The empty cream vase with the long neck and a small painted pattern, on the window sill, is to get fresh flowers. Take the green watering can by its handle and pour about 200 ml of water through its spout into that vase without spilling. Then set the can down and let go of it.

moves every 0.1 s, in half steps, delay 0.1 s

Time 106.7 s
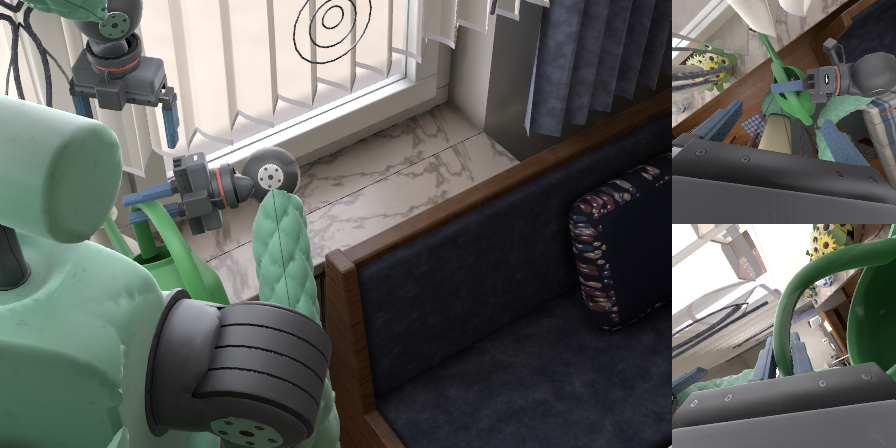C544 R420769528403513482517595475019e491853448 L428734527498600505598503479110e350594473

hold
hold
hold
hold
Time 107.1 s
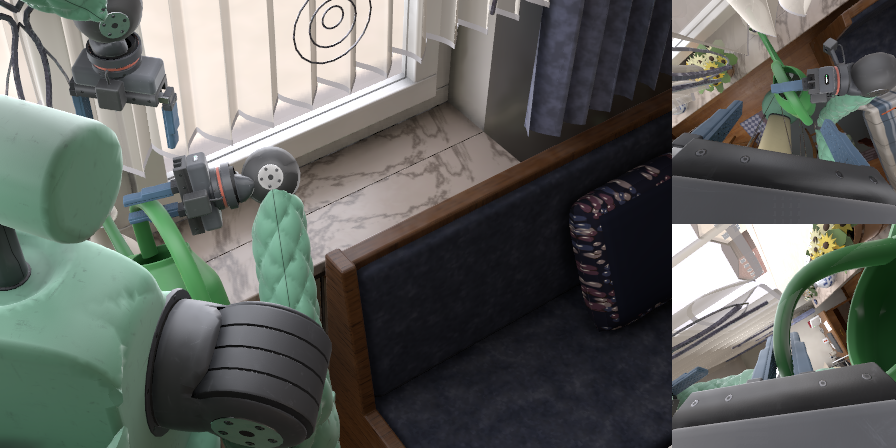C544 R420769528403513482517595475019e491853448 L428734527498600505598503479110e350594473

hold
hold
hold
hold
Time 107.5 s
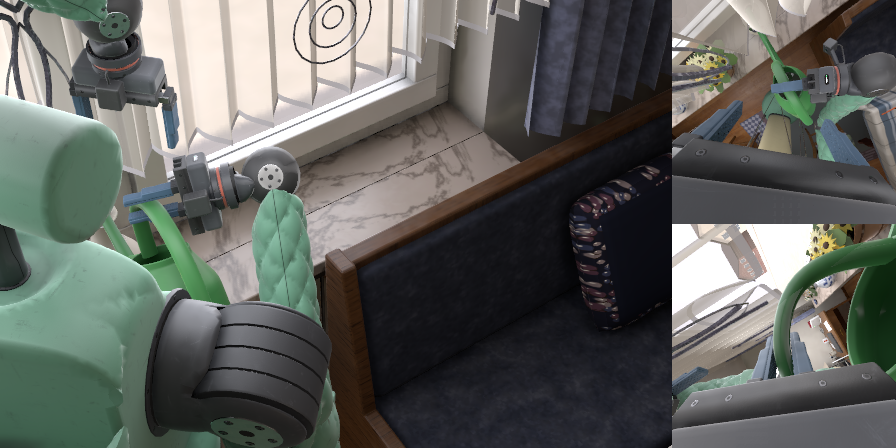C544 R420769528403513482517595475019e491853448 L428734527498600505598503479110e350594473

hold
hold
hold
hold
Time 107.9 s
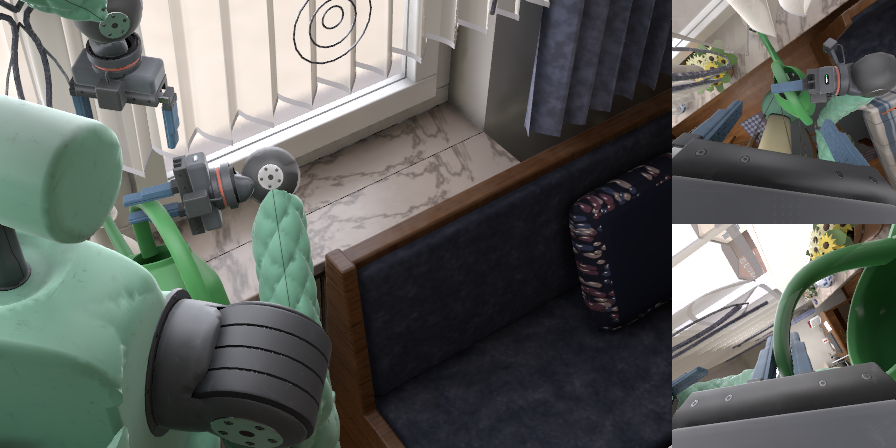C544 R420769528403513482517595475019e491853448 L428734527498600505598503479110e350594473

hold
hold
hold
hold
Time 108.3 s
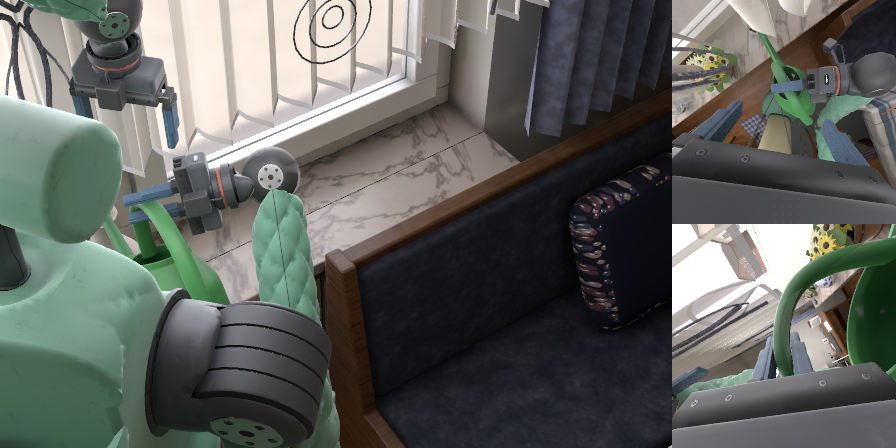C544 R420769528403513482517595475019e491853448 L428734527498600505598503479110e350594473

hold
hold
hold
hold
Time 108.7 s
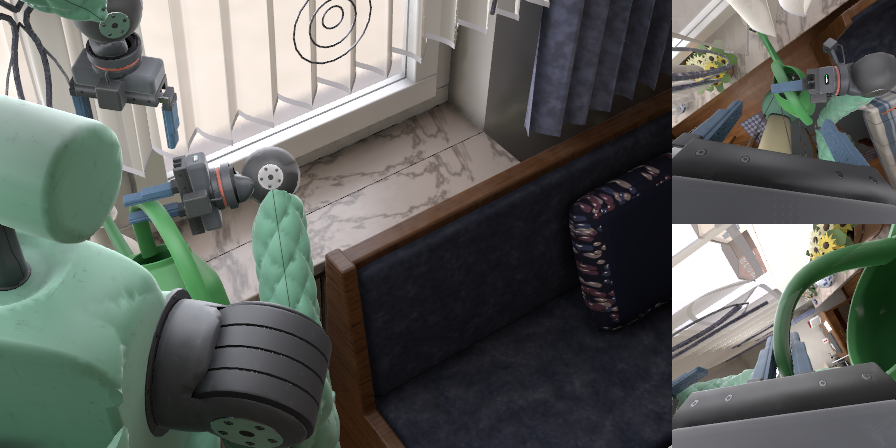C544 R420769528403513482517595475019e491853448 L428734527498600505598503479110e350594473

hold
hold
hold
hold
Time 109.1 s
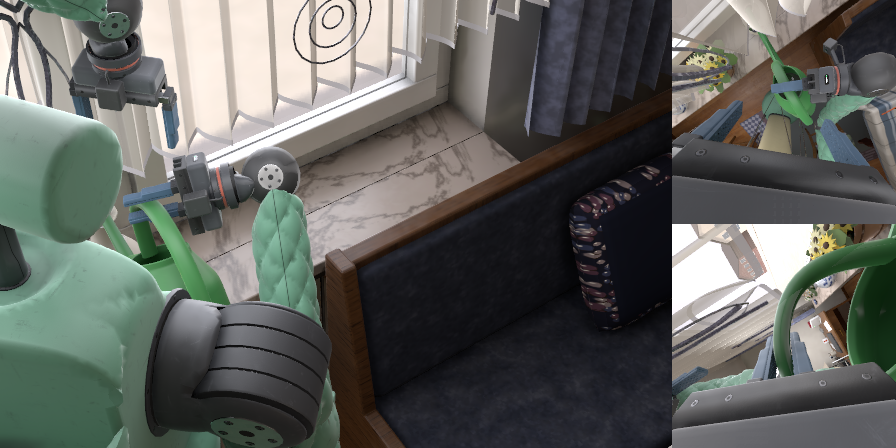C544 R420769528403513482517595475019e491853448 L428734527498600505598503479110e350594473

hold
hold
hold
hold
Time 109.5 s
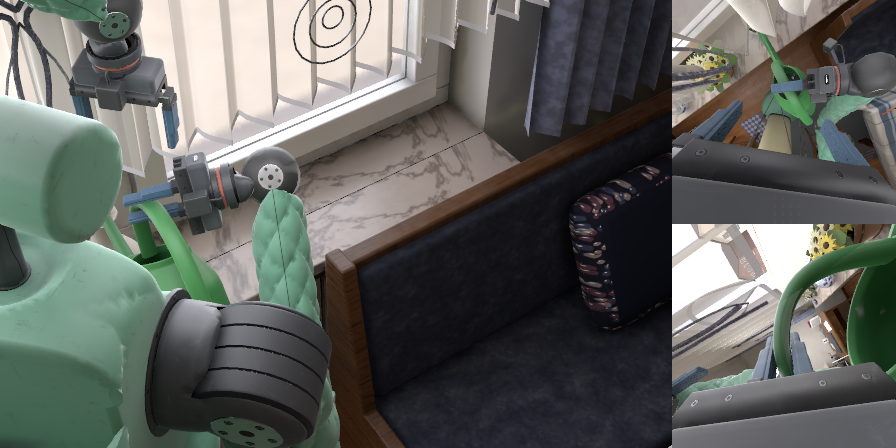C544 R420769528403513482517595475019e491853448 L428734527498600505598503479110e350594473

hold
hold
R500496500496498496500
R498492504494498496500
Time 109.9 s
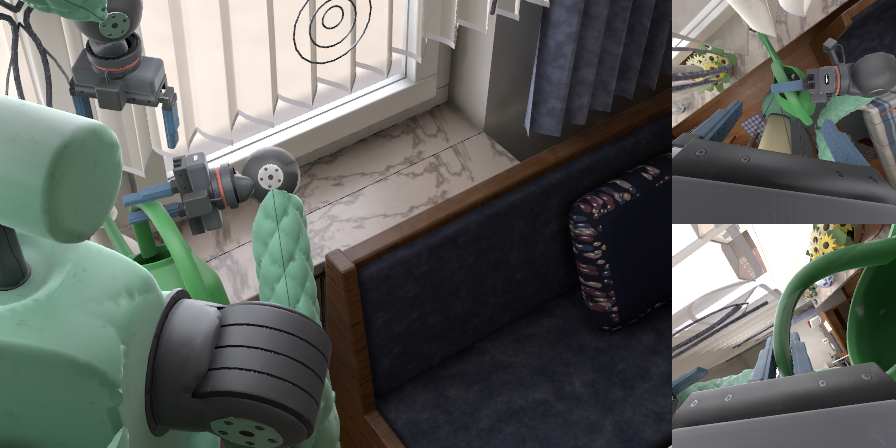C544 R420769528403513481517595475019e491853449 L428734527498600505598503479110e350594473

R496490506492500494500
R494488508492502494500
R494486508492500494500
R494486508492500494500e484486547
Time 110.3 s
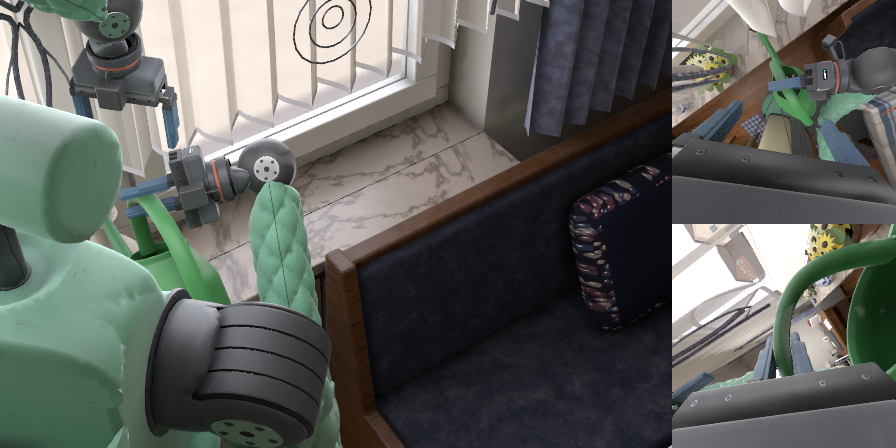C544 R419767530403515481520593471019e491851454 L428734527498600505598503479110e350594473

R494486508494500494500e484488545
R494488506492500496500e491488540
R498492504492500494500
R500492504492500494500
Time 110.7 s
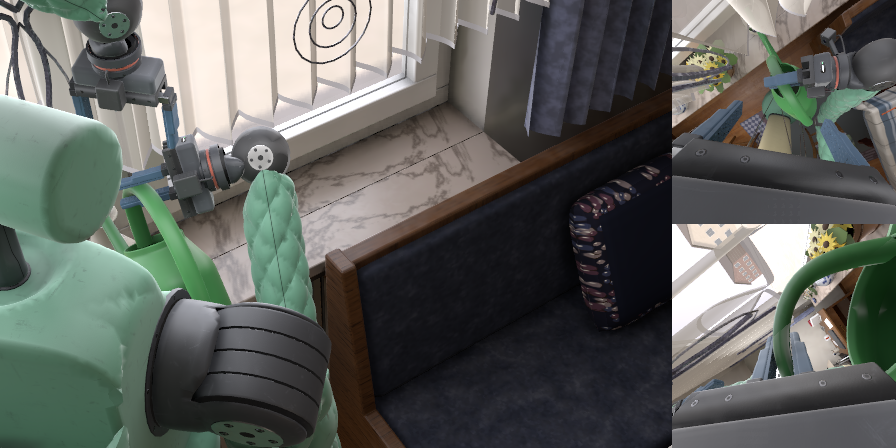C544 R417765532403516480522592468020e490850458 L428734527498600505598503479110e350594473

R500492502
R500494500494500496500
hold
hold
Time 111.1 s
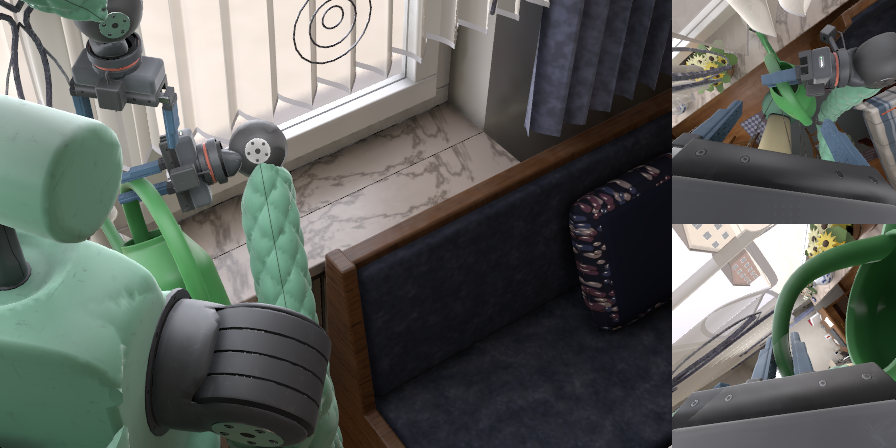C544 R416764533404517480524591465020e490849460 L428734527498600505598503479110e350594472

hold
hold
hold
R504500496
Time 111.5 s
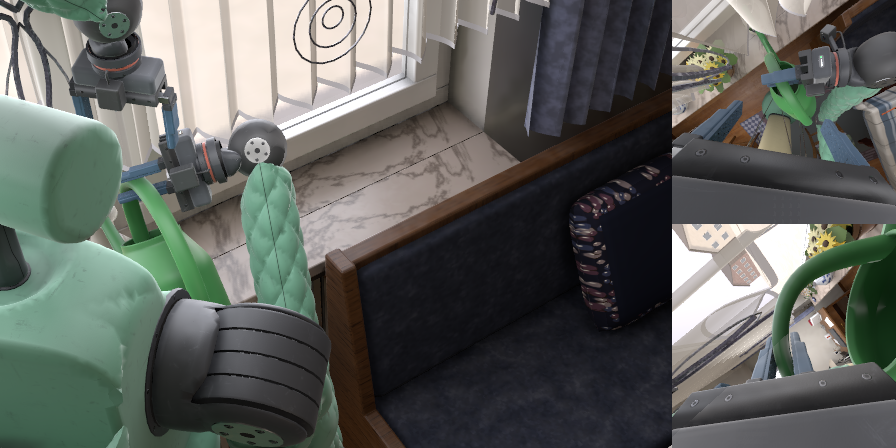C544 R416764533404517480524591466020e490849460 L428734527498600505598503479110e350594473

hold
hold
hold
hold
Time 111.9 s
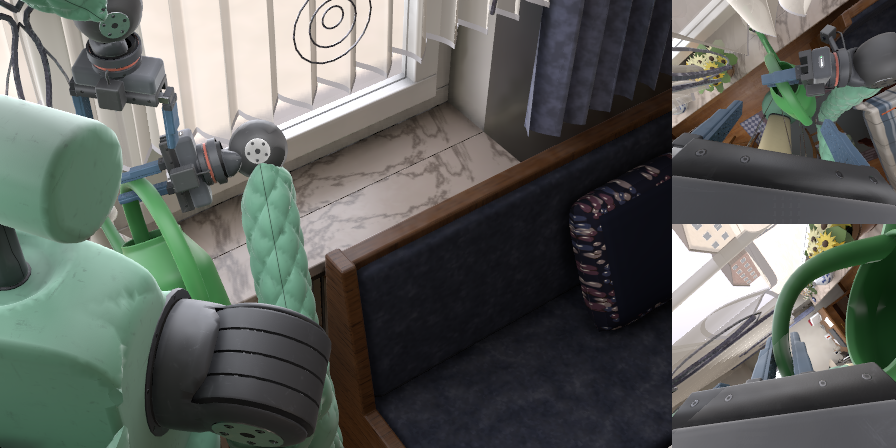C544 R416764533404517480524591466020e490849460 L428734527498600505598503479110e350594473

hold
hold
hold
hold
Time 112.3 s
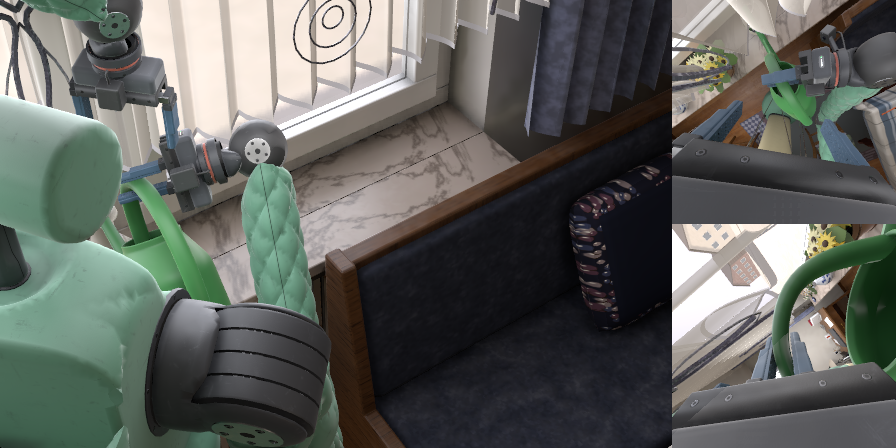C544 R416764533404517480524591466020e490849460 L428734527498600505598503479110e350594473

hold
hold
hold
hold
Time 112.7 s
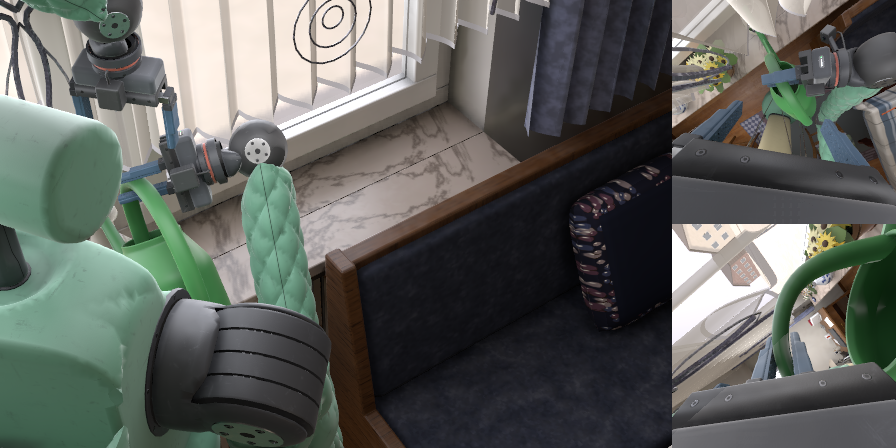C544 R416764533404517480524591466020e490849460 L428734527498600505598503479110e350594473

hold
hold
hold
hold
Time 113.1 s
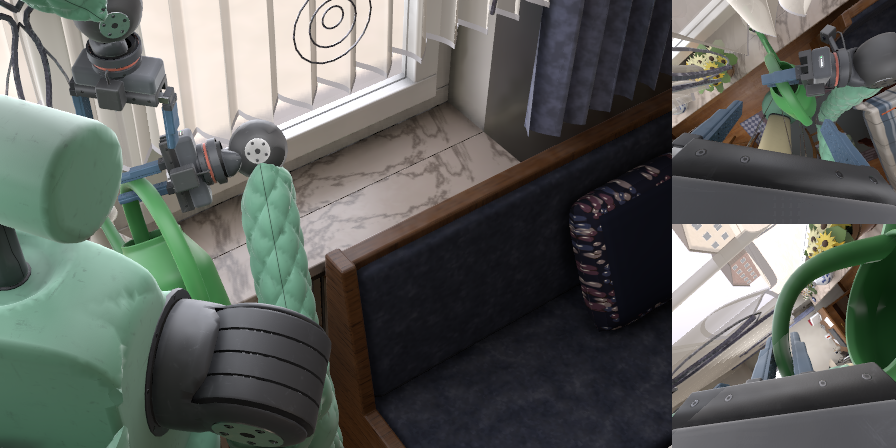C544 R416764533404517480524591466020e490849460 L428734527498600505598503479110e350594473

hold
hold
hold
hold
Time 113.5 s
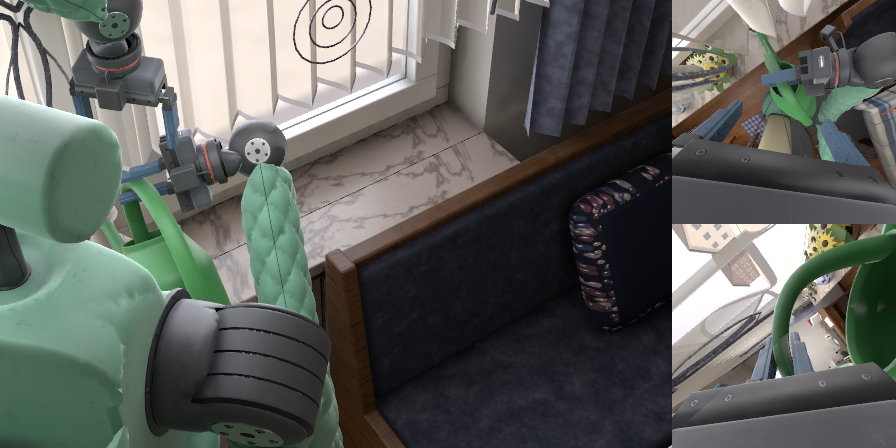C544 R416764533404517480524591466020e490849460 L428734527498600505598503479110e350594473

hold
hold
hold
hold
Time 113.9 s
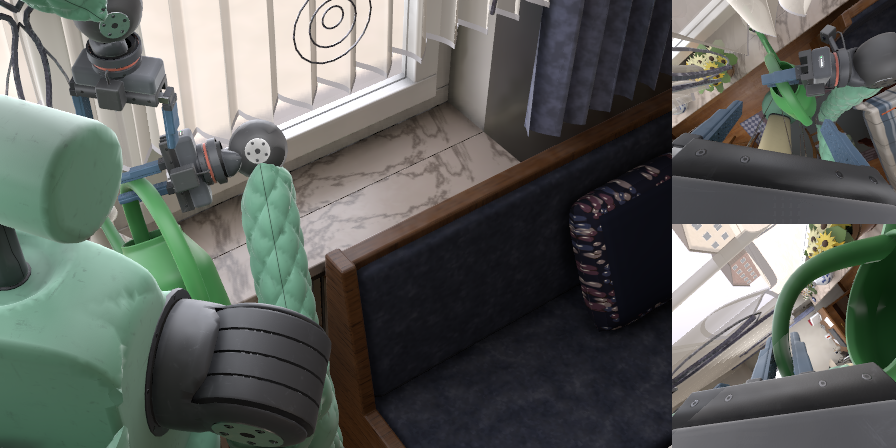C544 R416764533404517480524591466020e490849460 L428734527498600505598503479110e350594473

hold
hold
hold
hold
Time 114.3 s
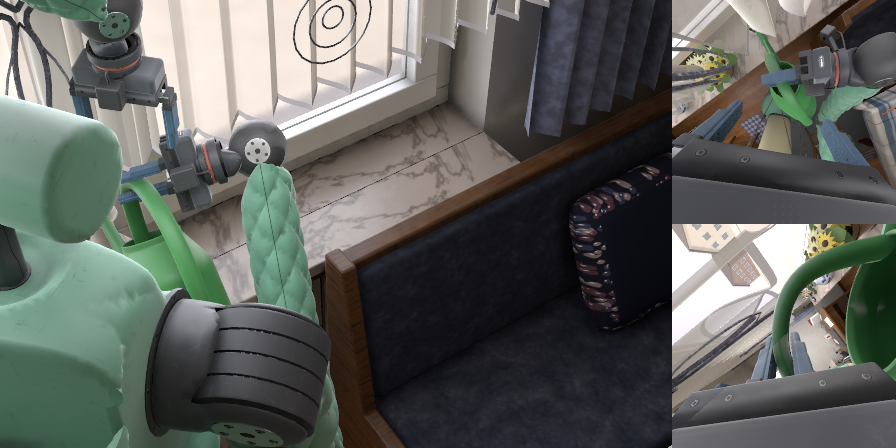C544 R416764533404517480524591466020e490849460 L428734527498600505598503479110e350594473

hold
hold
hold
hold
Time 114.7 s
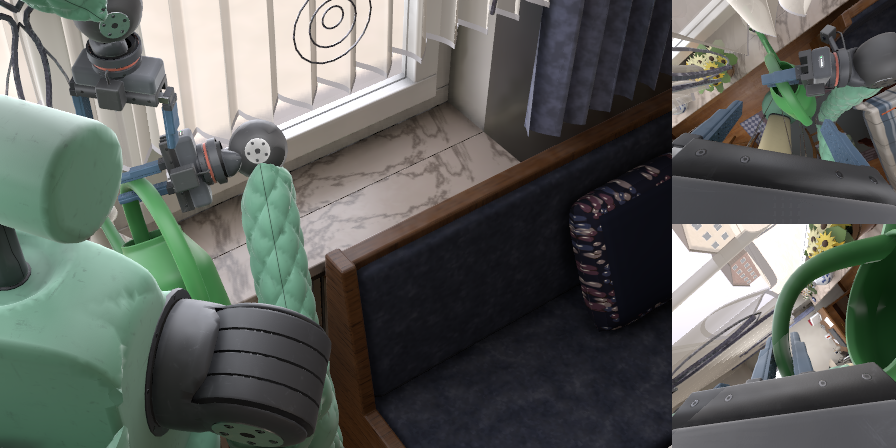C544 R416764533404517480524591466020e490849460 L428734527498600505598503479110e350594473

hold
hold
R502496498
R500494500494500496500
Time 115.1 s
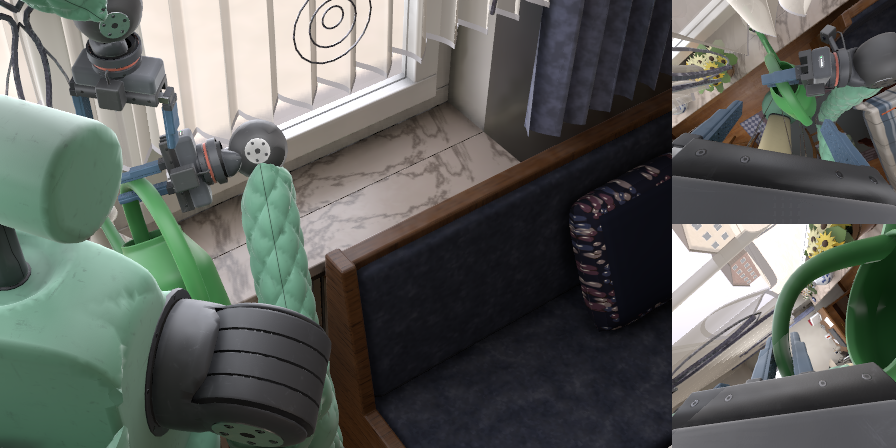C544 R416764533404517480524591466020e490849460 L428734527498600505598503479110e350594473

R498492502
R500492502
hold
hold
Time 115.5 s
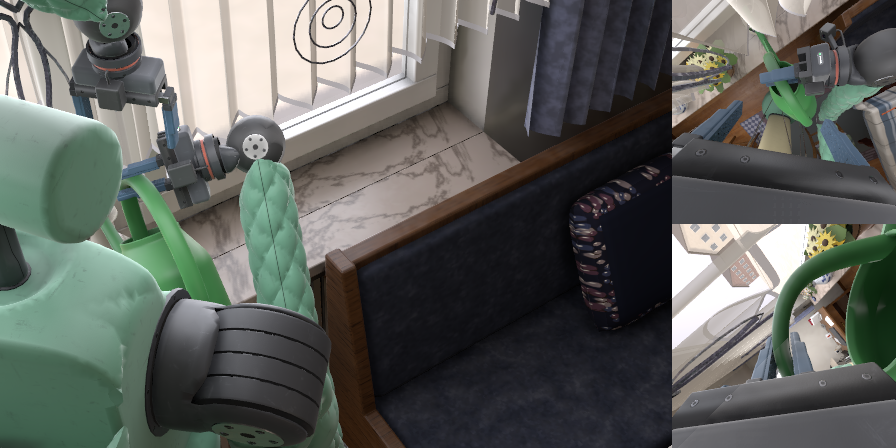C544 R416763534404518479524590464020e490848462 L428734527498600505598503479110e350594473

hold
hold
R502498498496500498500
hold
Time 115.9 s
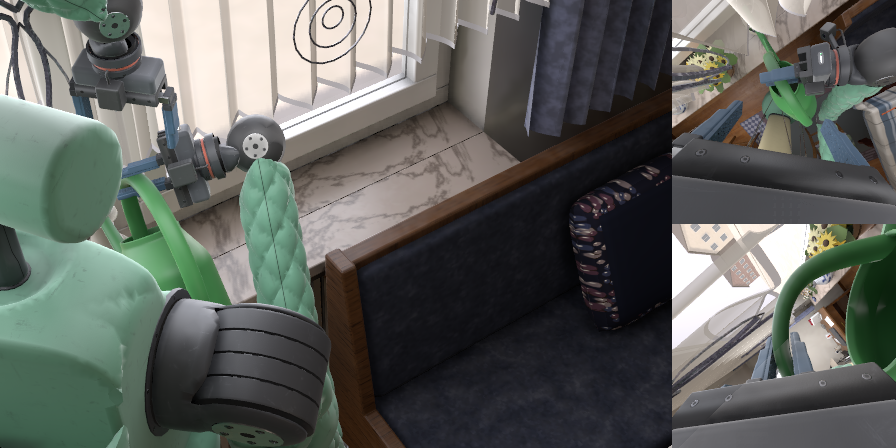C544 R416763534404518479524590465020e490848462 L428734527498600505598503479110e350594472

hold
hold
hold
hold
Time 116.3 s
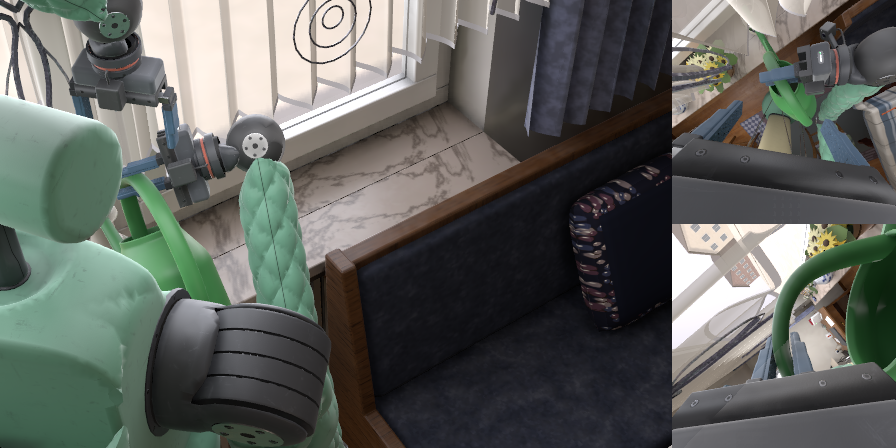C544 R416763534404518479524590464020e490848462 L428734527498600505598503479110e350594473

hold
hold
hold
hold
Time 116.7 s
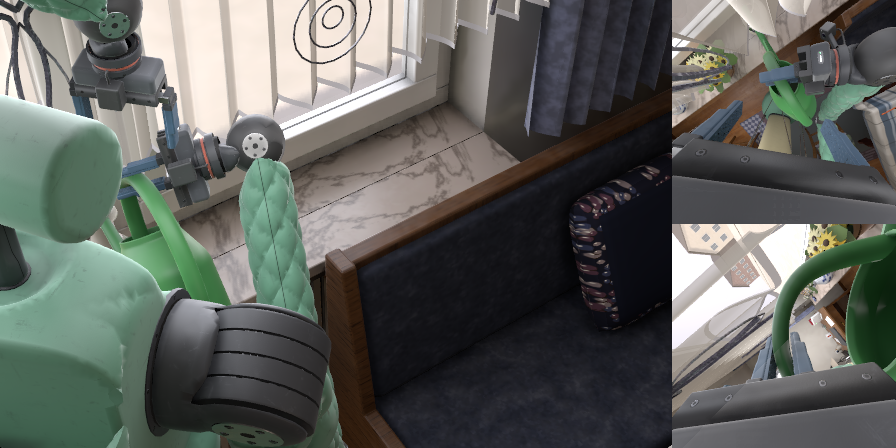C544 R416763534404518479524590464020e490848462 L428734527498600505598503479110e350594472

hold
hold
hold
hold
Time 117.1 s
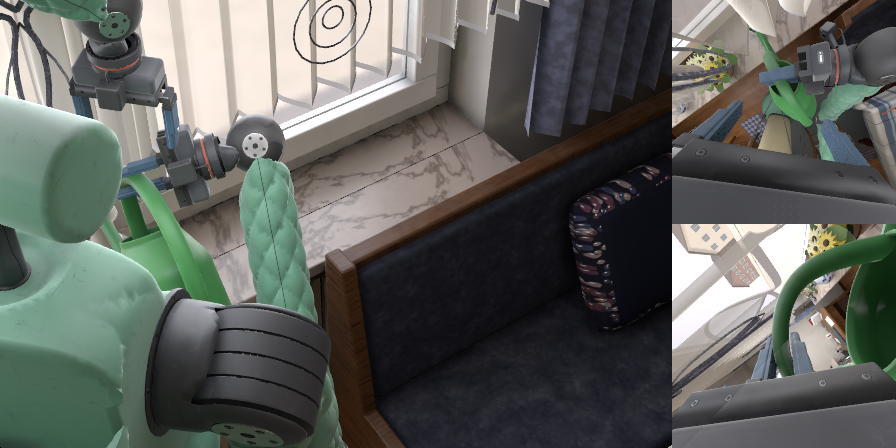C544 R416763534404518479524590464020e490848462 L428734527498600505598503479110e350594473

hold
hold
hold
hold
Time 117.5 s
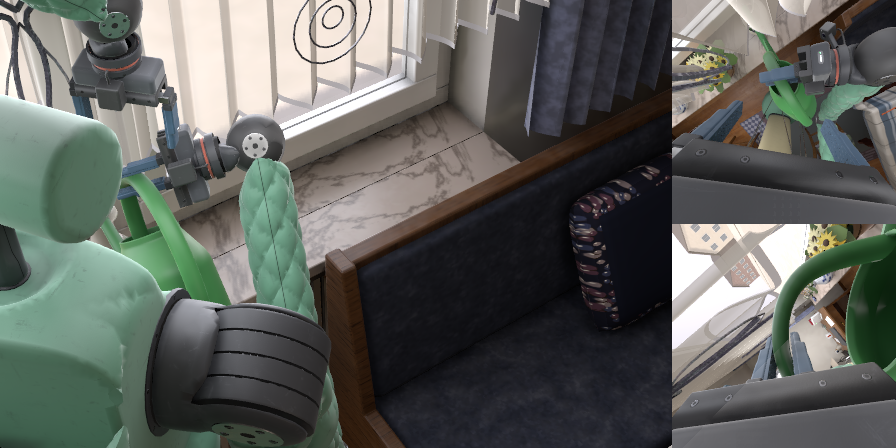C544 R416763534404518479524590464020e490848462 L428734527498600505598503479110e350594473

hold
hold
hold
hold
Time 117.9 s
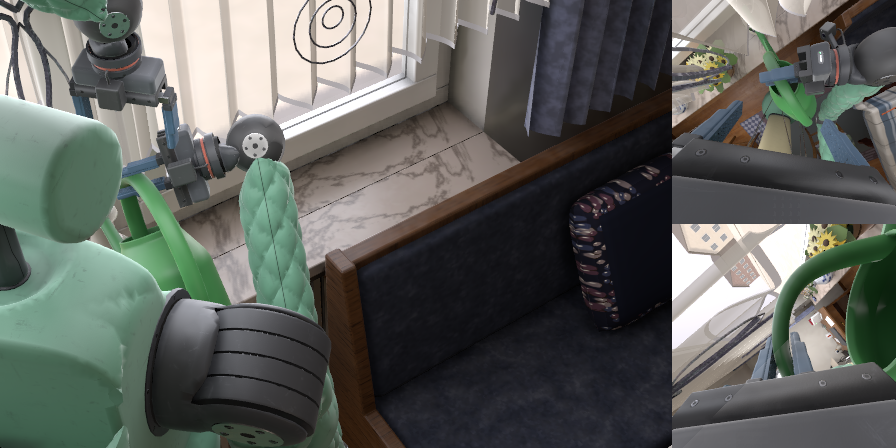C544 R416763534404518479524590464020e490848462 L428734527498600505598503479110e350594473

hold
hold
hold
hold
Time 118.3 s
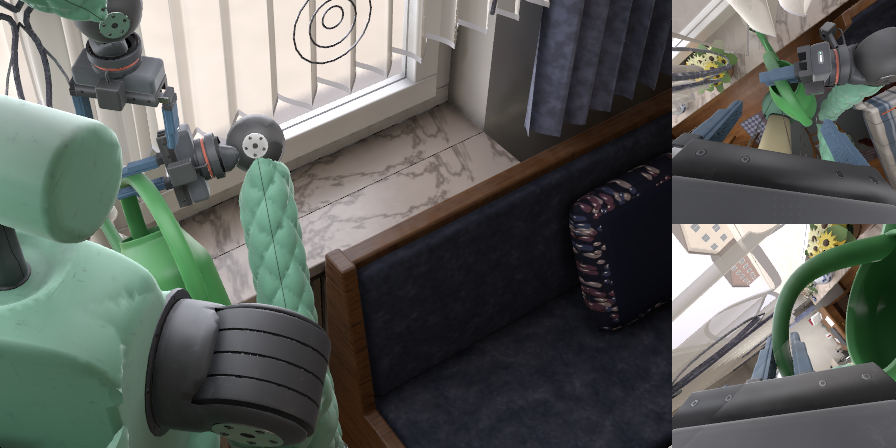C544 R416763534404518479524590464020e490848462 L428734527498600505598503479110e350594473

hold
hold
hold
hold
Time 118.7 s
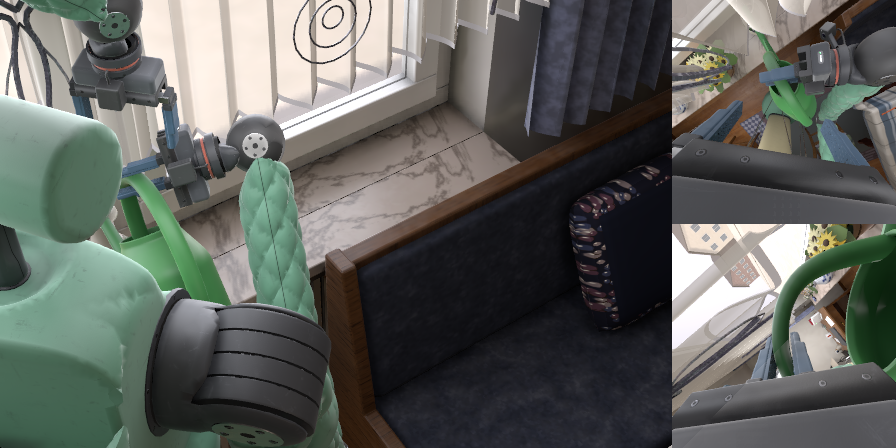C544 R416763534404518479524590464020e490848462 L428734527498600505598503479110e350594473

R502496498496500496500
R500494500
R500496500496500498500
hold
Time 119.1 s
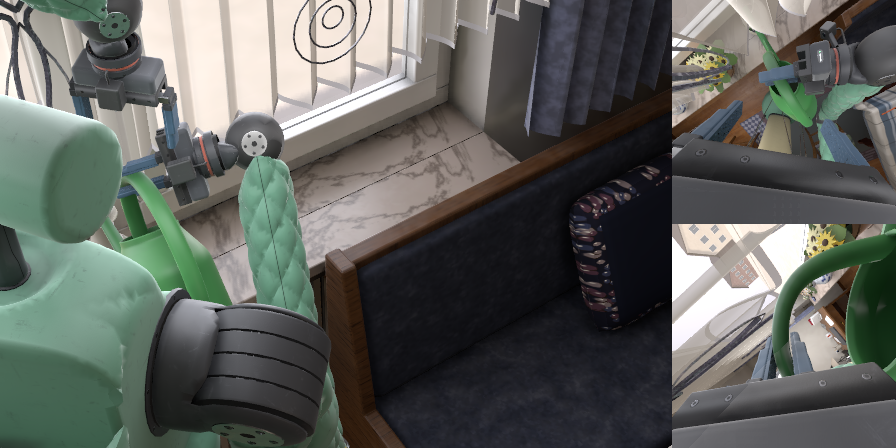C544 R415762535404519479525590463020e490847463 L428734527498600505598503479110e350594473

hold
R504498496
hold
hold
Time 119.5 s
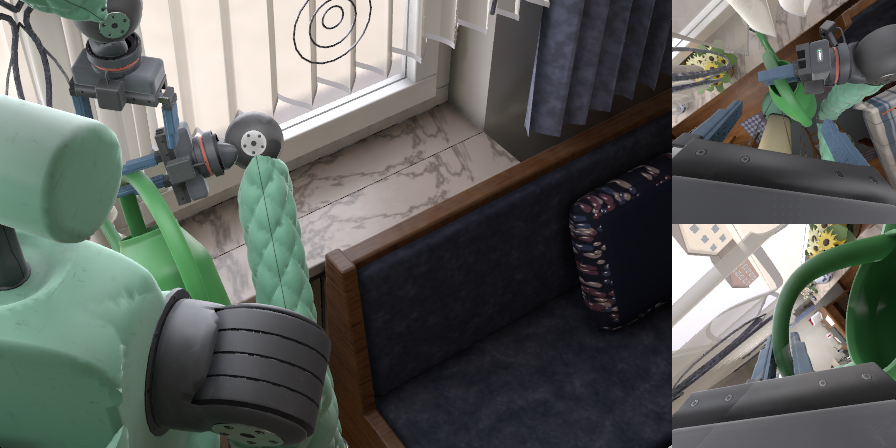C544 R415762535404518479525590463020e490848463 L428734527498600505598503479110e350594472

hold
hold
hold
hold
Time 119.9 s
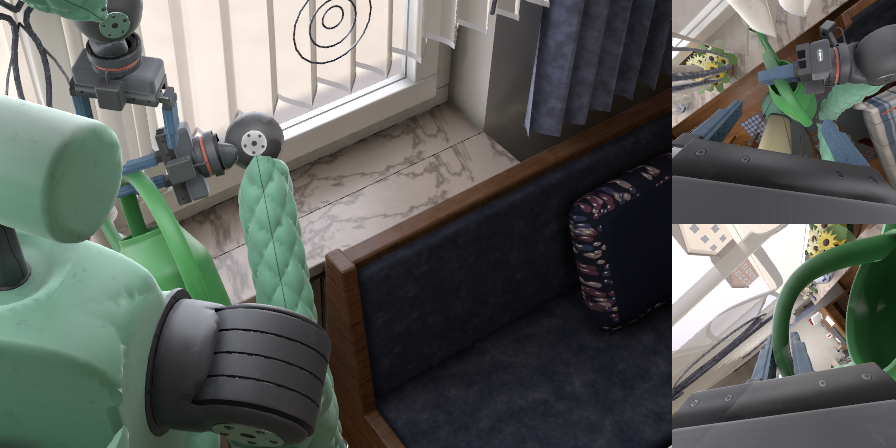C544 R415762535404518479525590463020e490848463 L428734527498600505598503479110e350594473

hold
hold
hold
hold
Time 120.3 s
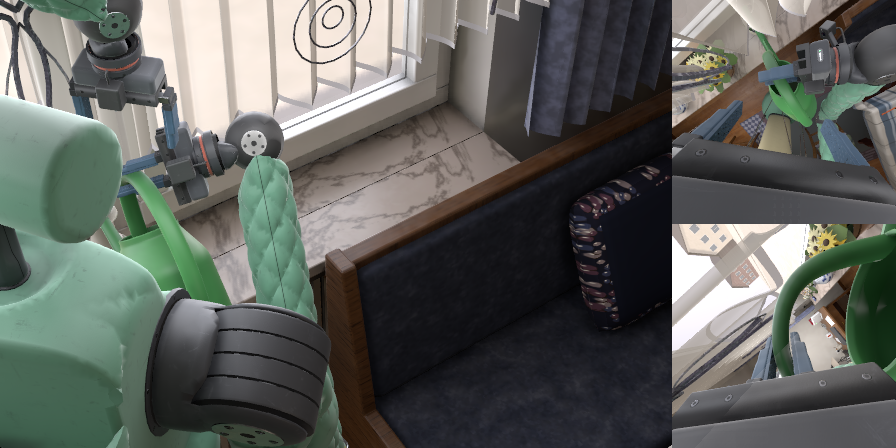C544 R415762535404518479525590463020e490848463 L428734527498600505598503479110e350594473

hold
hold
hold
hold
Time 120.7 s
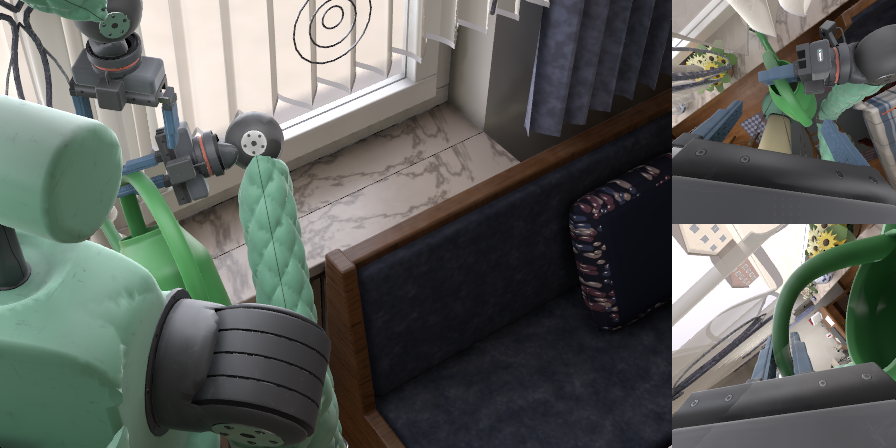C544 R415762535404518479525590463020e490848463 L428734527498600505598503479110e350594473

hold
hold
R508504490500500500500
R511512482504500502500
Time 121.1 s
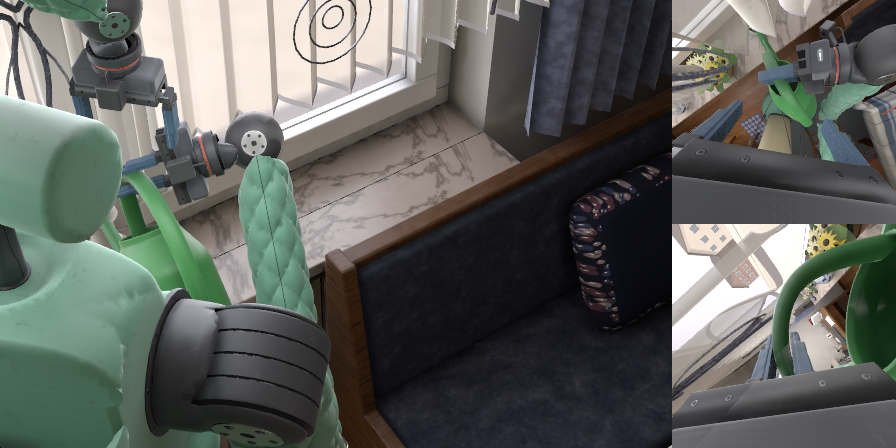C544 R415762535404518479525590463020e490848463 L428734527498600505598503479110e350594473

R517520473508500504500
R521522467510500506500
R523526463510500508500e489516460
R525528461510500510500e486516454
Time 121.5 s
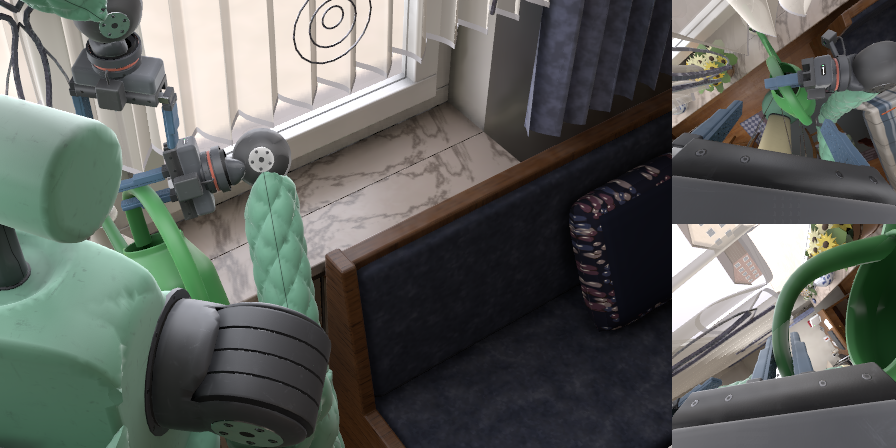C544 R419767529403515481520594472020e491852451 L428734527498600505598503479110e350594472

R528524455510498508500e496516458
R532520447512498508500e504514456
R540516444512502506500
R550514442512504508500
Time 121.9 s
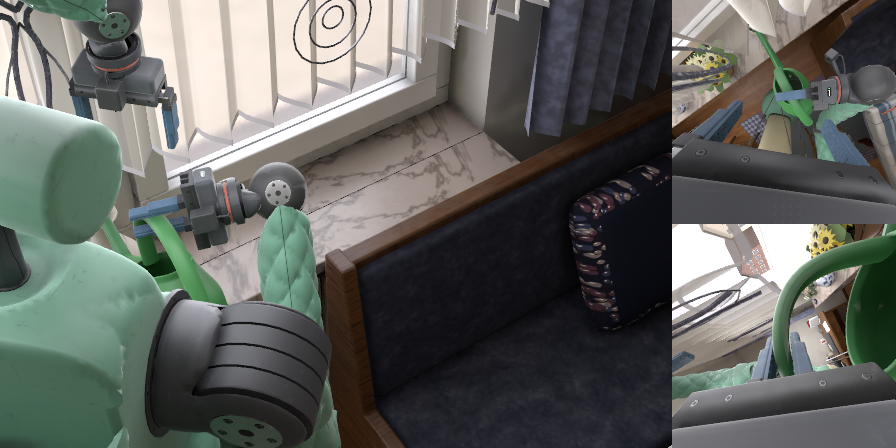C544 R425772520402510482513598482020e492856435 L428734527498600505598503479110e350594473

R571512459512512506500e516510449
R587510485512520504500e517506461
R596508506510528500500
R601506522510532500500
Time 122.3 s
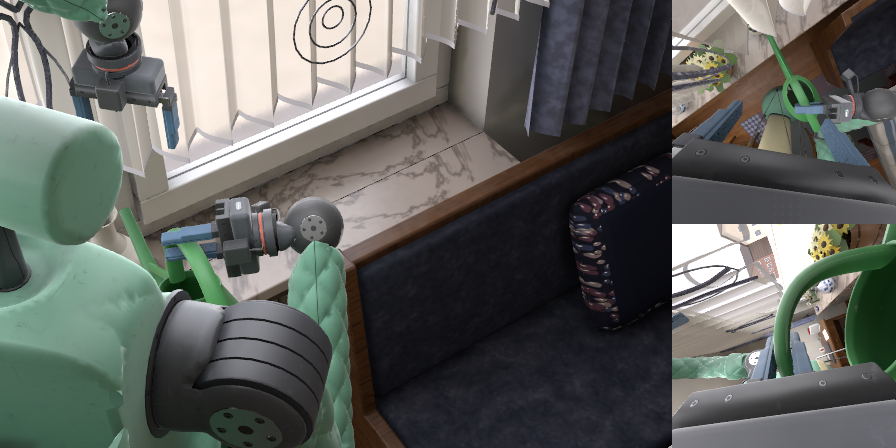C544 R440774513400507495508599491019e498857420 L428733526498600505598503479110e350594473

R603504530506534500500e516502491
R605504534504536500500
R603502536504536500500
R605502538506536500500e504502510
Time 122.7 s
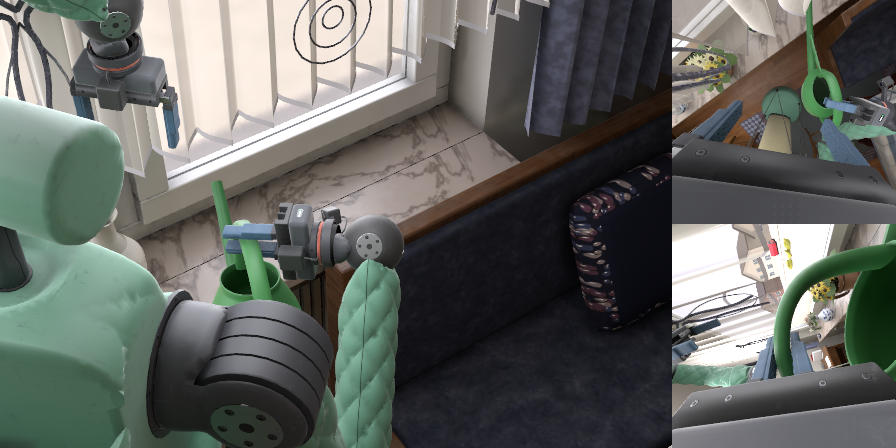C544 R463776520403508522507600495019e503857413 L428734527498600505598503479110e350594473

R606500540504536500500e497502518
R608500542504536502500e501502522
R610502546504538500500e505502522
R606504544504538500500e501504526
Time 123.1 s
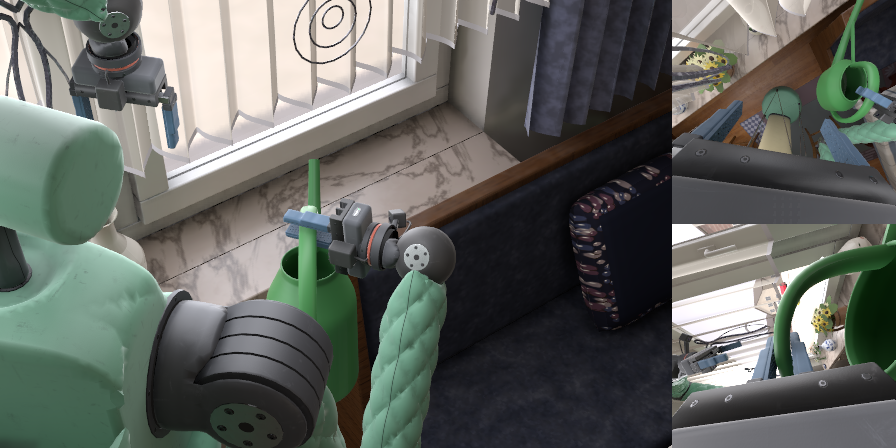C544 R485776529412507547506600497019e503857412 L428734527498600505598503479110e350594473

R608506544504536500500e499502528
R608512546504536500500e495504530
R606518548504538500500e491504530
R608524548504538500500e487506530
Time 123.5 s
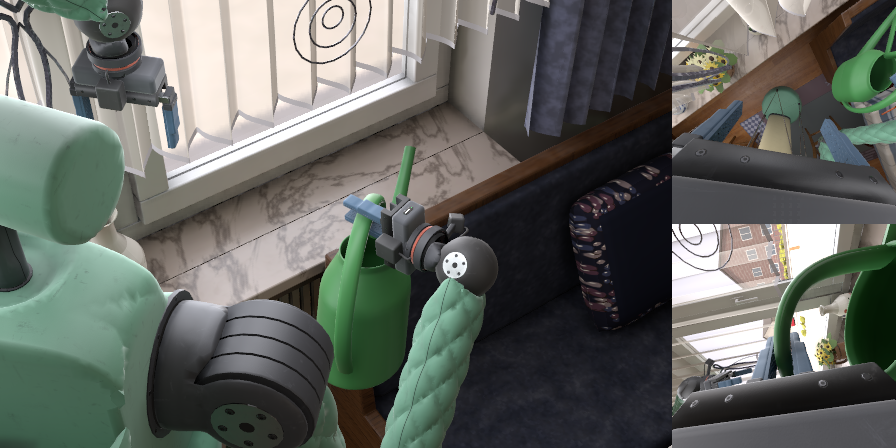C544 R505778538426506567507600499019e503857413 L428733527498600505598503479110e349594473

R606530546504536500500e483504533
R604538546504536500500e479504535
R598548546504536498500e475504531
R592554545504534498500e471504533
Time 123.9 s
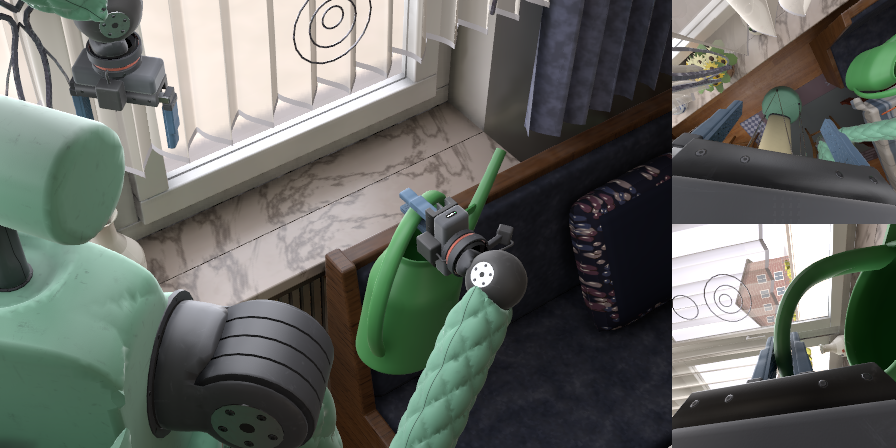C544 R527785548447504585508600501019e500857415 L428734527498600505598503479110e349594473

R586562543504530498500e467504537
R578570541504528498500e467504535
R572578541504526496500e467502533
R564584540502524496500e467500535
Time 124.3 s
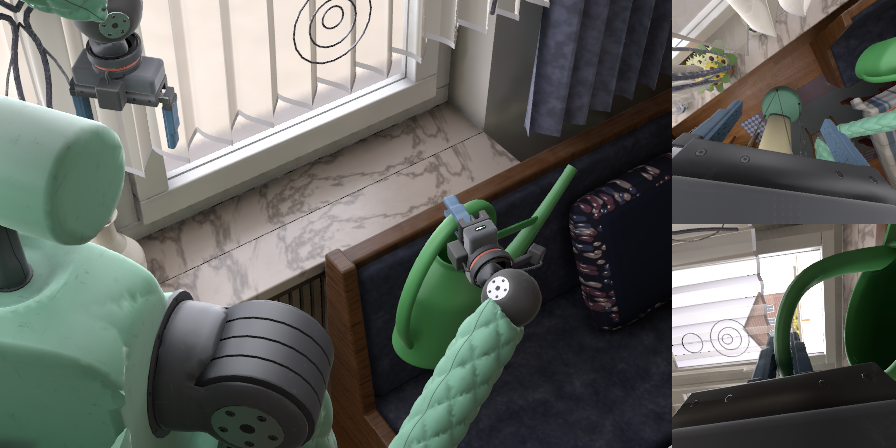C544 R548801559471501596512599503019e492858419 L428734527498600505598503479110e349594473

R553590538502522496500e467500535
R547594536504520496500e469500535
R545594534504518496500
R541594532502516496500
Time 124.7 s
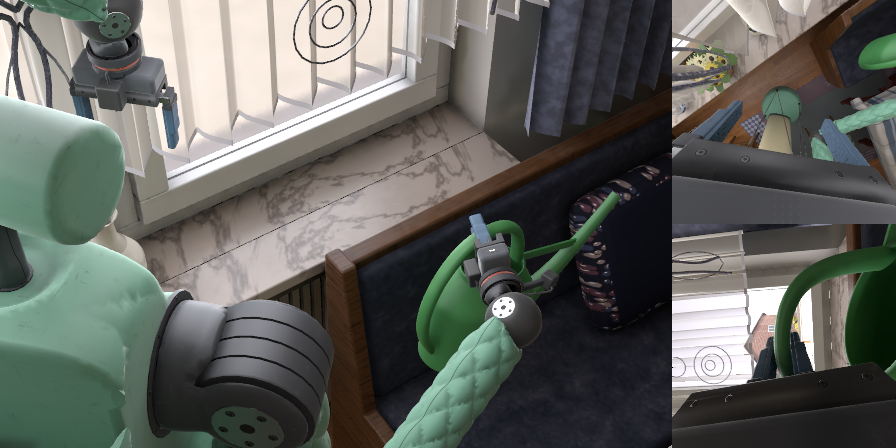C544 R559820567486498599517599504019e486858422 L428734527498600505598503479110e349594473

R539596531502516494500
R537596529504516494500e476496551
R531594527504516494500e474494555
R523588525504512494500e482494551
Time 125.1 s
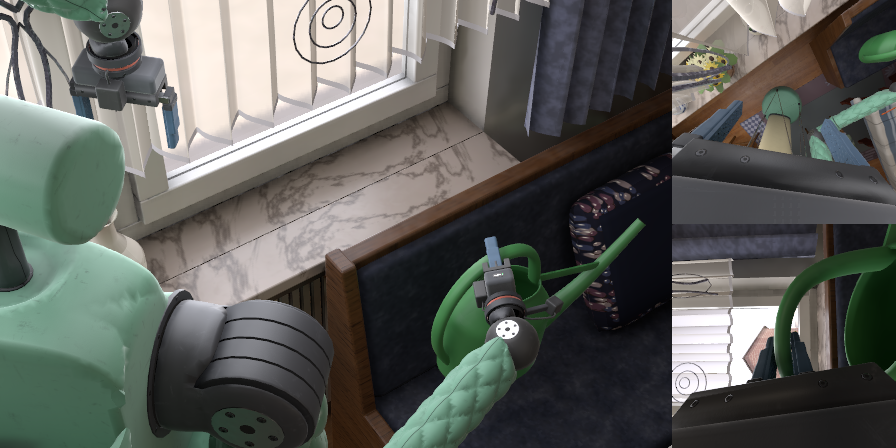C544 R567838573497496600521598504019e483858426 L428734527498600505598503479110e349594473

R513576516502508494500e487494540
R502568508502504492500e489494532
R496556502502502492500e491494526
R492546498504500494500e493496524
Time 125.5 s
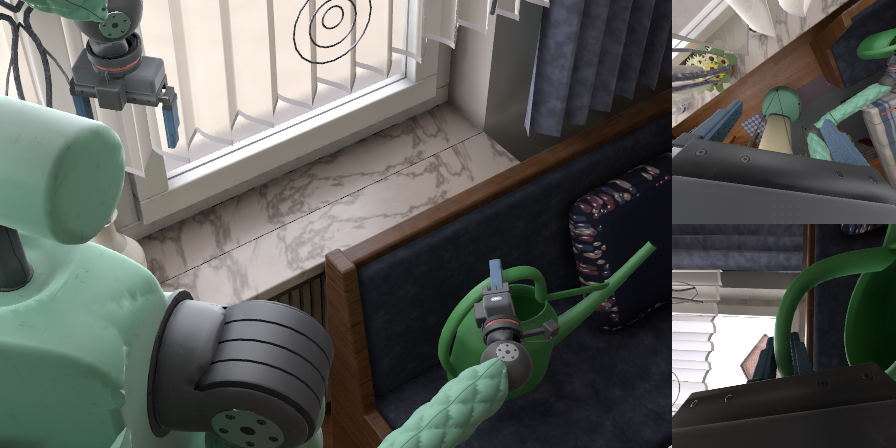C544 R570858576503494600527596505019e478857432 L428734527498600505598503479110e349594473

R492532498502500496500e497496520
R496524498502500496500e499496520
R498512498e503496518
Re503498518
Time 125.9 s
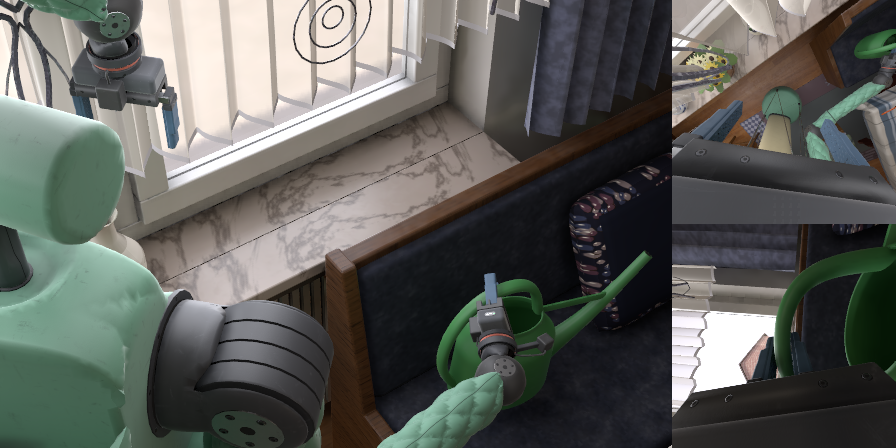C544 R569864576503492600529596506019e477857432 L428734527498600505598503479110e349594473

Re505498516
hold
R502498498504500496500
hold
